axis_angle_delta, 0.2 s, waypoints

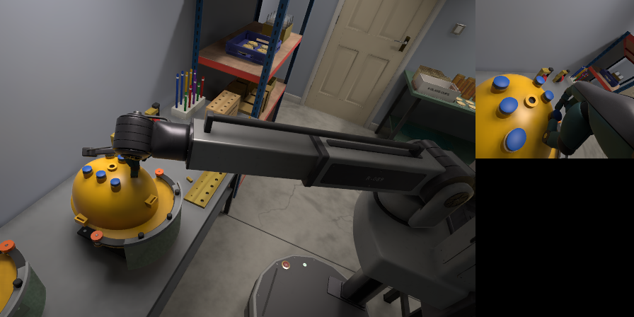R 755 269 265, 3 -4 -100, 59 -81 5, 4, tips 18 30 103, 18 65 105, 7 33 70, -8 28 65, -18 31 57. Base. Camera 395 671 782, 18 -74 -65, -91 -38 18

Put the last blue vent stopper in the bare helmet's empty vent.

position: 0.0 0.0 0.0; gripper: 1.5; thumb: -0.1 -1.0 0.1; index: -0.1 0.8 0.0; middle: 0.0 0.1 0.8; ring: 0.0 0.1 0.5; little: 0.0 0.1 0.4
base: 0.0 0.0 0.0
